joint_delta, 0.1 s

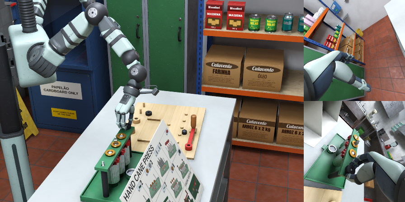R joints 135 7 -43 104 16 -48 97, 312 -539 162, -1 -1 -100, -84 -54 1, 22, tips 12 21 104, 20 56 105, 5 55 105, -8 36 48. L joints 151 54 44 119 60 0 -31, 490 276 246, 0 0 -100, -100 0 0, 81, tips 13 10 103, 18 -89 104, 3 -89 105, -11 -90 102. Torso joints 786. Base. Camera -88 -1901 1013, 31 83 -47, 93 -36 -3

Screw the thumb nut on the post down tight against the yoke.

R488590530377559306660487t501500500i500501500m500500499r500499500 L501500500501501500501500 B500500500
